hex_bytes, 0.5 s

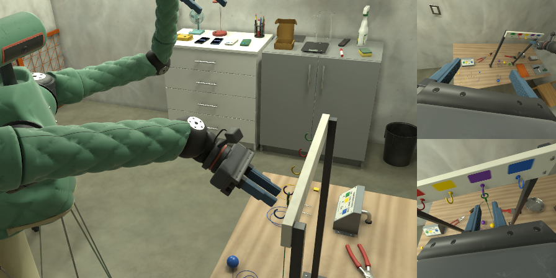R 107 528 681, 80 50 -32, -37 0 -93, 25. L -5 300 1382, 65 48 -59, -67 -1 -74, 110. Camera 1817, -2 50 87, 100 4 0

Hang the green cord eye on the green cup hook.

80580A94E80A7F6819C5D8017FF804800800800000
